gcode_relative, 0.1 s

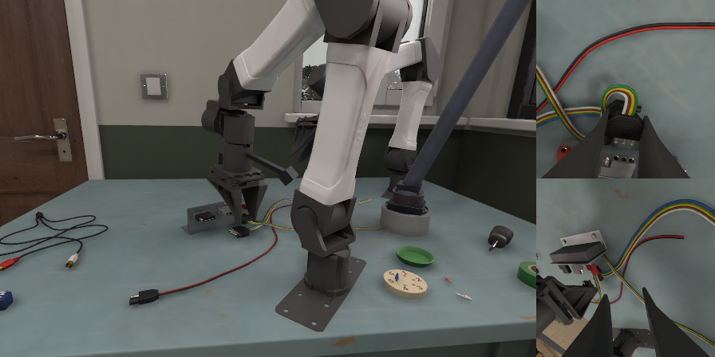R 267 17 137, 18 57 -80, -36 -72 -59, 31. L 252 250 43, 11 -3 -99, 31 95 0, 31. Camera -74 677 262, 53 -81 -25, -84 -55 2

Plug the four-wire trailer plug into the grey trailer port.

T2 G91 G1 X1.6 Y-0.4 Z-0.2 A0.0 B0.0 C0.0 S20.9
